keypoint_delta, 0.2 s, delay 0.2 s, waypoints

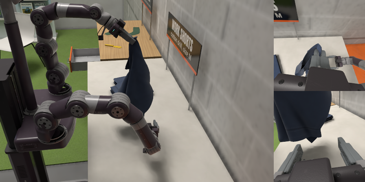R 66 896 1065, -11 20 97, 99 1 11, 91. L -12 476 1201, 79 61 -7, -9 0 -100, 4. Base. Camera 1857, 1 54 84, 100 -2 0

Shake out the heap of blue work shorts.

R502500500493500494483501503 L497500505498500485502500494 B500499500
